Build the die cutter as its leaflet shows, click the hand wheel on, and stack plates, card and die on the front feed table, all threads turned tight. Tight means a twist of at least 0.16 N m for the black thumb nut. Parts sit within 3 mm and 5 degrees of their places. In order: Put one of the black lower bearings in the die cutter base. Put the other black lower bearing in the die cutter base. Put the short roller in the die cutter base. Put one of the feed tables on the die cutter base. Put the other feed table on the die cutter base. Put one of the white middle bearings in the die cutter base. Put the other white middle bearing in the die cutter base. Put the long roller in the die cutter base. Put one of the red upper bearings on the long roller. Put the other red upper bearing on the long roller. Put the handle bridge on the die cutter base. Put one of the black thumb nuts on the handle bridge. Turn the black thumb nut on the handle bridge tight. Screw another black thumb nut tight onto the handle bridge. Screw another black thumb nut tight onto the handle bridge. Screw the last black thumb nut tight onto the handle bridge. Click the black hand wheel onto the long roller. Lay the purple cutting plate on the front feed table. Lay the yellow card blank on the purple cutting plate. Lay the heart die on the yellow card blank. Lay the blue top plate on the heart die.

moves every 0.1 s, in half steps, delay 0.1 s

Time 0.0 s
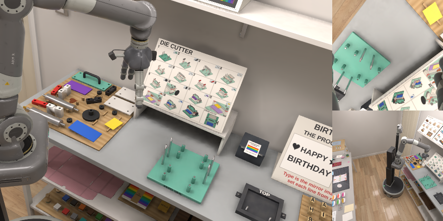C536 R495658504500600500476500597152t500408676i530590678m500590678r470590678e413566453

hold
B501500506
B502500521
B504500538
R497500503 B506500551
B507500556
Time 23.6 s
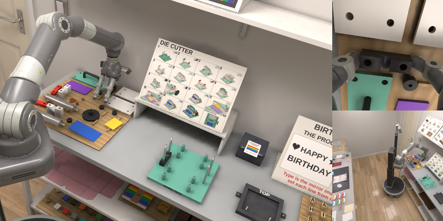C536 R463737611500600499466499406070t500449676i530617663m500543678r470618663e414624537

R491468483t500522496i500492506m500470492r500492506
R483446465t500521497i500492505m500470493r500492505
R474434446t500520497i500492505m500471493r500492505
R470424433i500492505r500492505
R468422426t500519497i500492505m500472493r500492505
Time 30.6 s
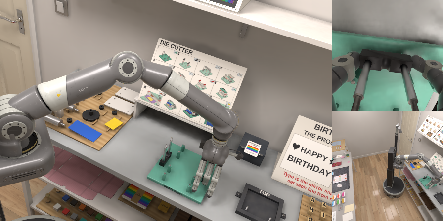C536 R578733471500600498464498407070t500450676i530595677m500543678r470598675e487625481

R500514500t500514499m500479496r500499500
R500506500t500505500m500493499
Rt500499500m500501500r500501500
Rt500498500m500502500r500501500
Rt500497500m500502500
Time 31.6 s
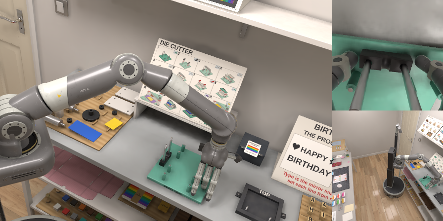C536 R578734471501600498464498407088t500442676i530612667m500553678r470612667e487626482

R499488499i500511491r500511491
R501472499i500507494
R501450499t500501500r500505496
R499436501t500505500i500505496
R500430503
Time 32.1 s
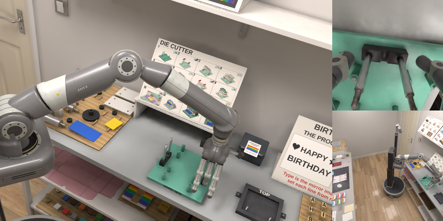C536 R578724471501600498464498407091t500439676i530621660m500554678r470623659e485621481

R499432501t500505500
R489438506r500501499
R479446511
R474468516
R475492515499500501500
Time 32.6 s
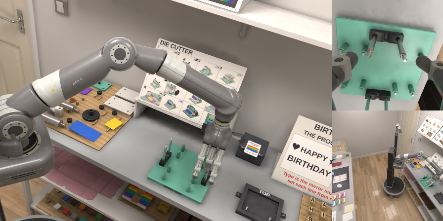C536 R574709473501600498464499407086t500444676i530625657m500554678r470625657e479612482

R486502509
hold
R499500499
hold
Ri500499500
Rt500495502i500495504m500505501r500495504
Rt500484503i500485511m500513502r500485511
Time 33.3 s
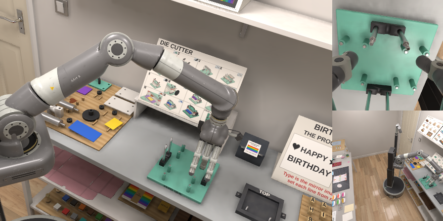C536 R572709474500600498464498407086t500444676i530624657m500554678r470624657e478611483

Rt500474503i500474517m500527502r500475517
Rt500471500i500472517m500527500r500472517
Rt500479498i500479511r500479511
Rm500513497
Rt500492497
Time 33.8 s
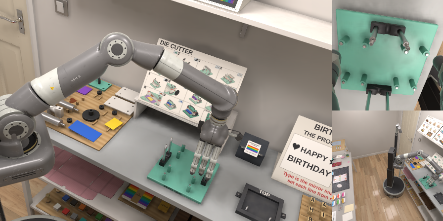C536 R572709474500600498464498407148t500413678i530593677m500584680r470593677e478611483

Rt500495498m500505499
R499500501t500501499i500495501m500496500r500495501
R486500509t500511499i500487500m500488500r500487500
R468498519499502501500m500488500r500488500
R439496536t500509499i500489499m500490499r500490499
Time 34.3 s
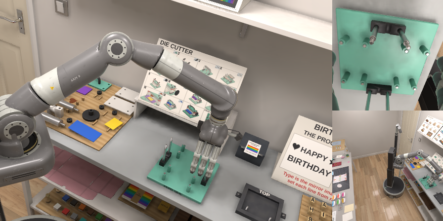C536 R570710475500600497464498407143t500415677i530582679m500581679r470582679e475608485

R415496552496500502500t500508500i500489500m500489500r500489500
R401496561494502503500t500507500i500488500m500489500r500488500
R399498561494502503500t500507500i500487500m500488500r500488500
R397500560t500507499i500488500m500489500r500489500
R396502561494502503500t500507499i500488500m500488500r500488500
